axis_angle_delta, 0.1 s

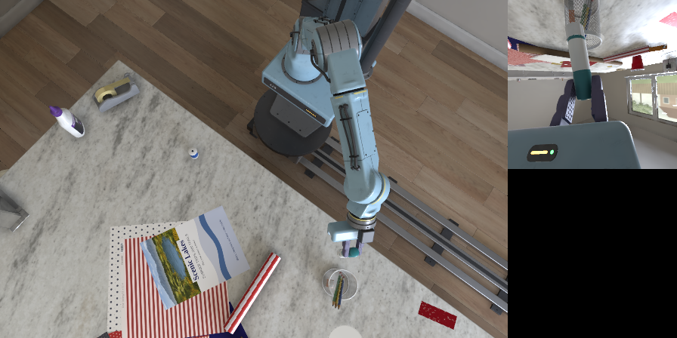R 568 487 194, 55 47 -69, -71 70 -9, 23. Camera 764 291 1108, -22 -15 -96, -62 79 1

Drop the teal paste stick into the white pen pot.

position: 0.3 1.0 0.4; rotation: 0.69 0.53 -0.50 5.7; gripper: 0.0
